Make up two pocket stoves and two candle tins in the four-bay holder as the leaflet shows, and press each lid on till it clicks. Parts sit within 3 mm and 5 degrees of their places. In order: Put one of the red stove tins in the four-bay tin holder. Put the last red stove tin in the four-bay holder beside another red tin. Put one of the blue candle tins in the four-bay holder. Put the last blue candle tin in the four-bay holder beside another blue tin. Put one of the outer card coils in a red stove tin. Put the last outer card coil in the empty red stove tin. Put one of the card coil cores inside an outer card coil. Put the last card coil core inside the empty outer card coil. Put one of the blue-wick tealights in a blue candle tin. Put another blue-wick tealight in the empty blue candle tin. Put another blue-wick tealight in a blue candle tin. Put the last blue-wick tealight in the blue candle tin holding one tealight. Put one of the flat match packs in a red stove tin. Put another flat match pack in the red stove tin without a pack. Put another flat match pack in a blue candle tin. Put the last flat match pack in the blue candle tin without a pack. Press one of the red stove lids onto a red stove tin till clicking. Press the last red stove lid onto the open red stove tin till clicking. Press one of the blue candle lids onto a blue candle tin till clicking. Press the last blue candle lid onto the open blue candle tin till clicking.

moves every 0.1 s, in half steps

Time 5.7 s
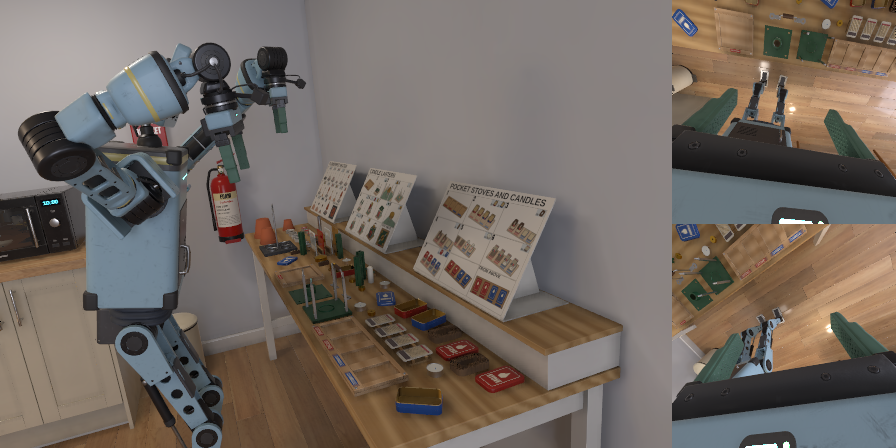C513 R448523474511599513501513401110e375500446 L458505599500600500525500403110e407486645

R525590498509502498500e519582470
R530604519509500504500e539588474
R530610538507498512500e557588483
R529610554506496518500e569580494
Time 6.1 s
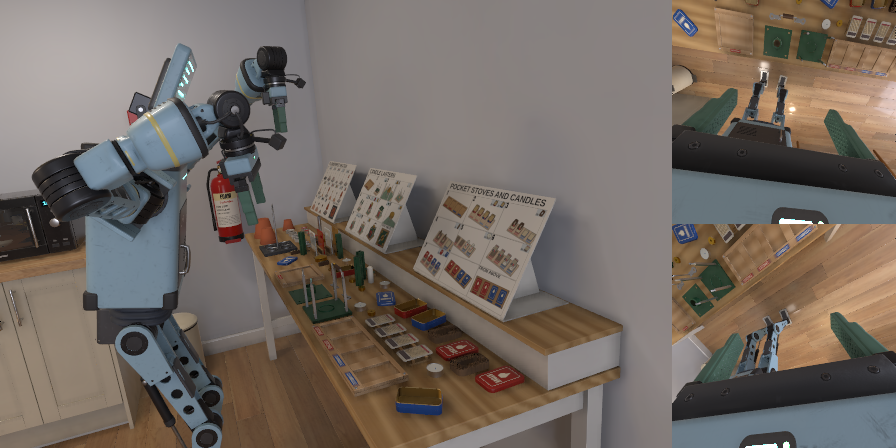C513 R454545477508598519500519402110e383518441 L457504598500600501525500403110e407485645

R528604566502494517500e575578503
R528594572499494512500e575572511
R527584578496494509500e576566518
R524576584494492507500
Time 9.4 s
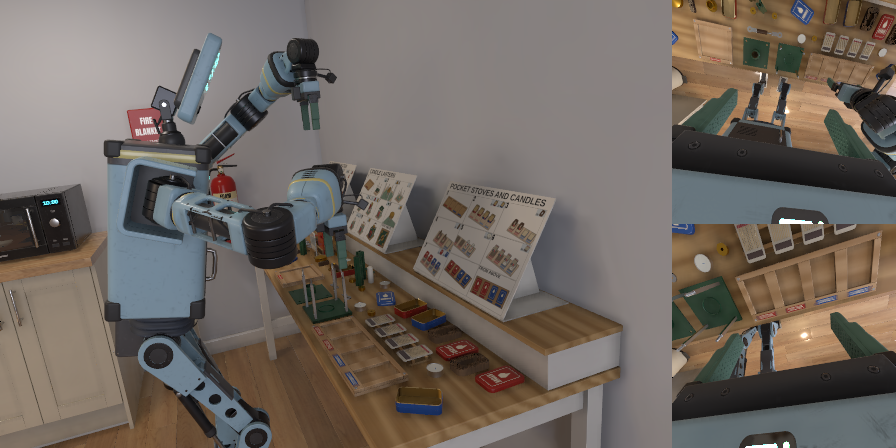C513 R493588519500600500528500404110e463550451 L484505579500600501529500404110e430485625

B525464507
B524465506
B522466506
B520469506
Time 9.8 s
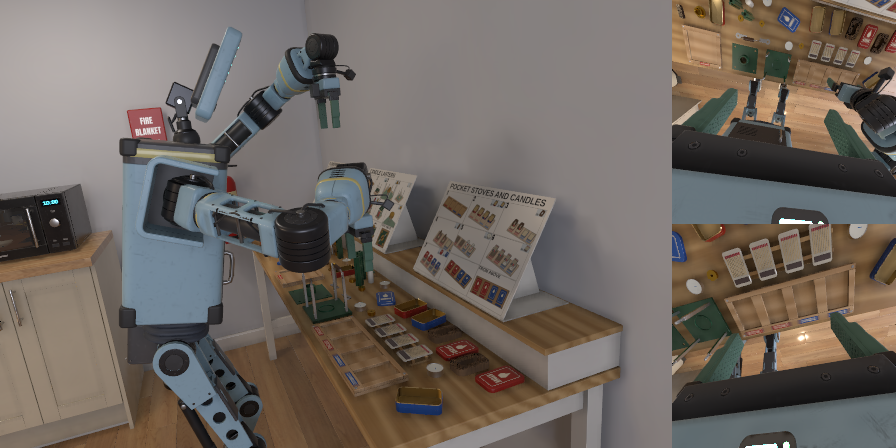C513 R508588510500600500530500405110e479550441 L498505570500600501530500405110e442485614

B519473505
B516477504
B513481504
B510485503
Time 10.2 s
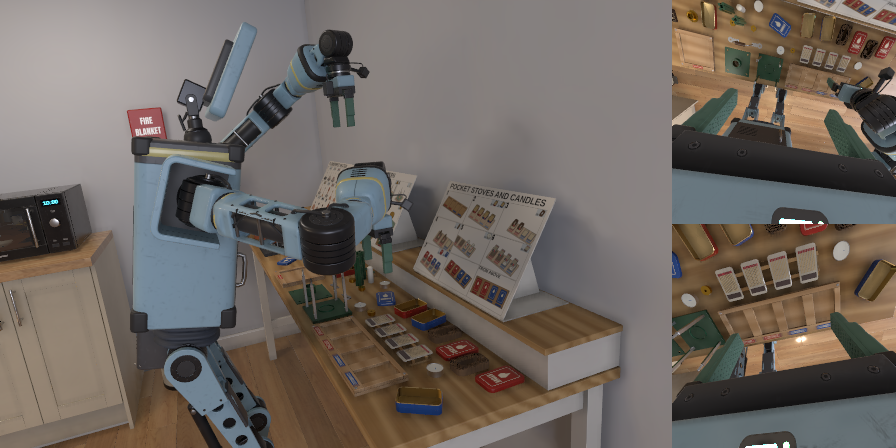C513 R518588504500600500531500405110e490550434 L506505564500600501532501405110e451485607

B506490502
hold
hold
hold
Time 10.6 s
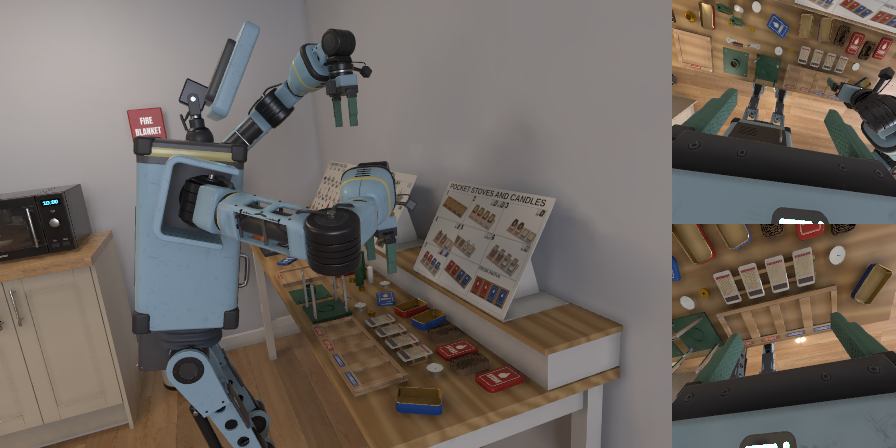C513 R519588503500600500531500405110e493550433 L507504563500600501532500405110e453485605

hold
hold
hold
hold
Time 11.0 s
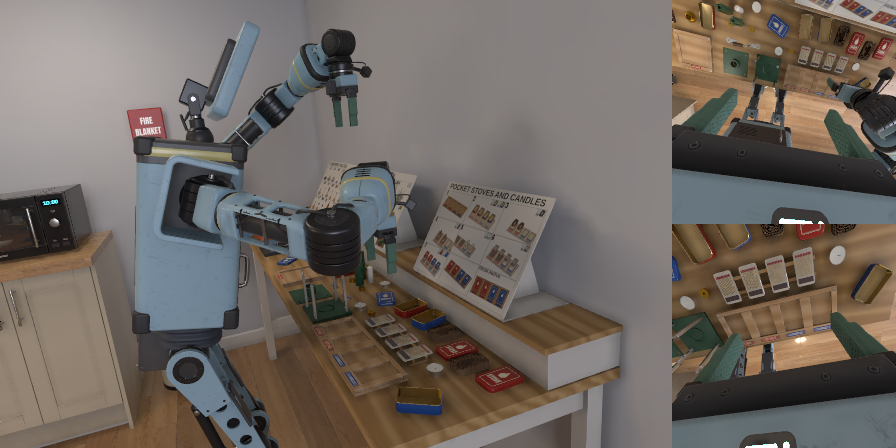C513 R519588503500600500531500405110e493550433 L507504563500600501532501405110e453485606

hold
hold
hold
hold
E500510
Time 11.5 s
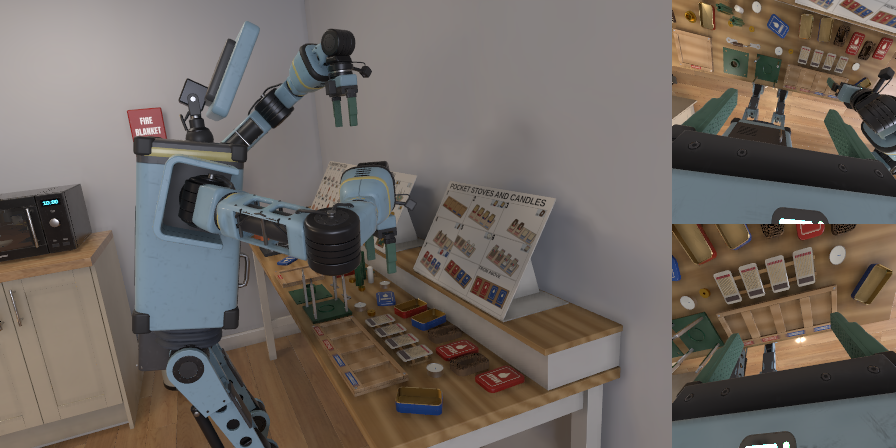C513 R519588503500600500531500405110e493550433 L507504563500600501532500405110e453485606

E500526
E500537
E500532
hold
